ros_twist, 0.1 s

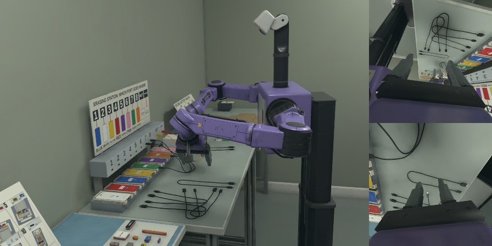R 421 -67 126, 0 4 -100, -97 -23 0, 40. L 397 329 240, -12 -56 -82, 98 -21 0, 84. Base. Camera 316 1574 691, 9 -97 -24, -100 -8 -5

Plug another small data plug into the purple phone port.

right_twist: {linear: {x: -0.160, y: 0.120, z: -0.044}, angular: {x: -0.05, y: 0.01, z: 1.42}}
right_gripper: {position: 0.040}
left_twist: {linear: {x: 0.000, y: 0.000, z: 0.000}, angular: {x: 0.00, y: 0.00, z: 0.00}}
left_gripper: {position: 0.084}
cmd_vel: {linear: {x: 0.000, y: 0.000}, angular: {z: 0.00}}
